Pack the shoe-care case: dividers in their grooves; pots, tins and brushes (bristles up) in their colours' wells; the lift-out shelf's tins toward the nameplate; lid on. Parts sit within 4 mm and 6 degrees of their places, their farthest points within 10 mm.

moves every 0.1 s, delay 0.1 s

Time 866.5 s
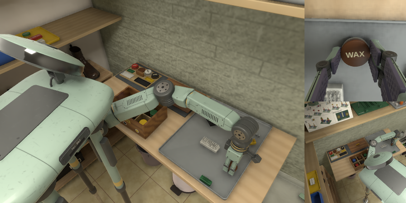C543 R567705363500600500434500425046e500651424

R493479513
R486477526
R479481539
R475489545
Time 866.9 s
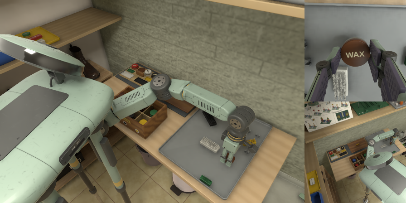C543 R563696370501600500434501425046e497646429

R473495550
R473498549
R474499549
R473500550
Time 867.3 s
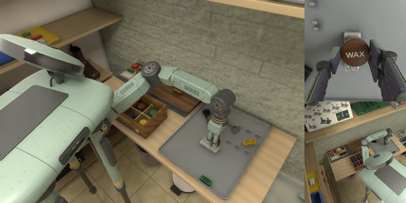C543 R552694390501600500434501425046e487642450

R473500550e470507542
R473500550e470515541
R474500549e468512537
R474500549
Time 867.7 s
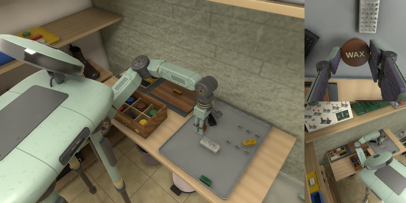C543 R540694412501600500434500425046e473644468

R474499548
R473500549
R474499548
R473499549e457499520
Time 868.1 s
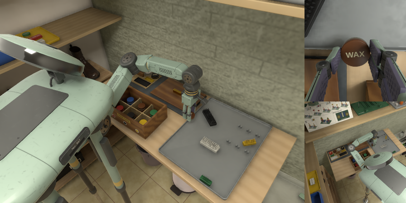C543 R529694432501600500434500425046e457646481

R473499549e457499517
R473499550
R474500549
R474500549
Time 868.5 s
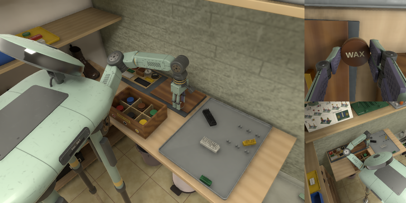C543 R517693453501600500434500425046e438647489

R475499547
R474499549
R474499548
R474499549
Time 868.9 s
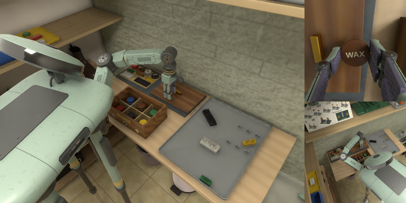C543 R506693474501600500434500425046e422650493

R474499548e470501500
R474500548e471498498
R474500548
R474500548e477496496
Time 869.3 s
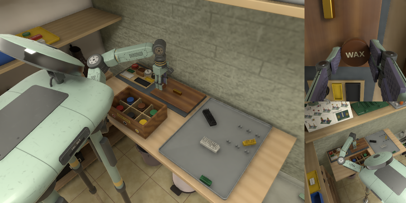C543 R495693495501600500434500425046e408652494

R474500549e479490494
R474499549e483493495
R474499547
R473500549
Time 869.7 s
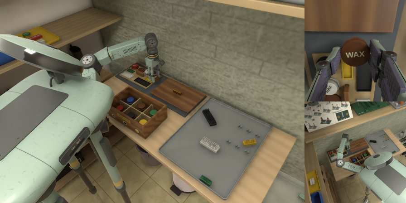C543 R483692516500600500434500425046e399650492

R474500549
R475500548
R475500548
R474500549
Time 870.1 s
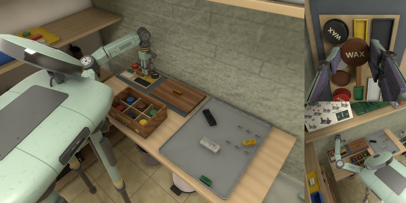C543 R472693536501600499434500425046e396652492

R475501547
R477504544
R482514535
R490524521
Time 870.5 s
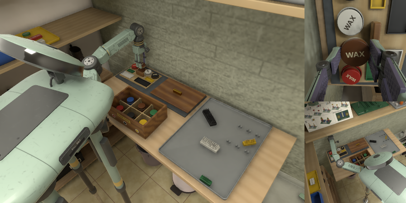C543 R461694556500600499434500425046e399653493

R496523510
R499514503
R501506500
hold
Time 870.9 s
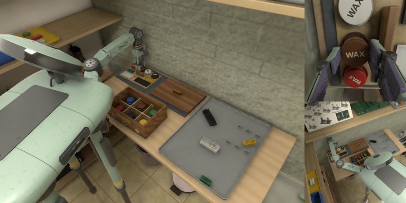C543 R459702560500600500434500425046e399657494

hold
hold
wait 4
R500503499
R500507499
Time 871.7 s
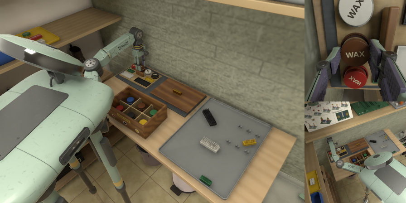C543 R459702560500600500434500425046e399658494

R500509500
R500508501
R500505500
hold
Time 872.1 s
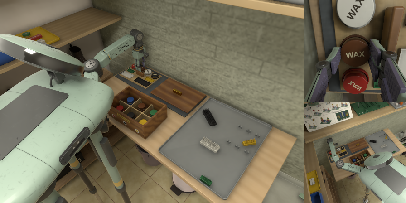C543 R459705560500600500434500425046e399659494

hold
hold
R500501500499500500510
R500501500499500500507
hold
